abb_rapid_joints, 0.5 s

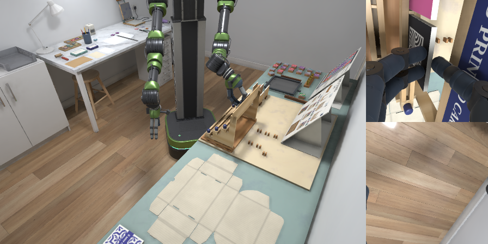R joints 10 53 21 2 -104 3, 692 -327 41, 19 -3 -98, 96 -22 19, 126, tips 0 -75 146, 12 74 147, -12 74 147. L joints -21 40 67 -57 -78 -115, 759 110 213, 28 27 -92, 64 66 39, 5, tips 0 13 146, 12 -9 146, -12 -9 146. Torso joints 603. Base. Camera 1759 -322 914, -78 11 -61, 16 99 -3
T_ROB_R: MoveAbsJ [10.1,53.5,21.5,1.9,-103.8,2.7], vmax, fine, tool0;
T_ROB_R: g_MoveTo 126.1;
T_ROB_R: Set_thumb [0.0,-74.9,145.6];
T_ROB_R: Set_index [11.5,73.6,146.7];
T_ROB_R: Set_middle [-11.5,73.6,146.7];
T_ROB_L: MoveAbsJ [-20.9,39.9,66.9,-56.7,-77.8,-115.1], vmax, fine, tool0;
T_ROB_L: g_MoveTo 5.4;
T_ROB_L: Set_thumb [0.0,13.4,146.5];
T_ROB_L: Set_index [11.5,-9.0,146.4];
T_ROB_L: Set_middle [-11.5,-9.3,146.0];
Set_torso [602.8];
Set_base [0.0,0.0,0.0];

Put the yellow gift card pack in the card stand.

T_ROB_L: MoveAbsJ [-20.9,39.8,66.9,-56.8,-77.7,-115.1], vmax, fine, tool0;
T_ROB_L: g_MoveTo 14.1;
T_ROB_L: Set_thumb [0.0,16.3,146.0];
T_ROB_L: Set_index [11.5,-14.0,146.3];
T_ROB_L: Set_middle [-11.5,-15.0,146.0];
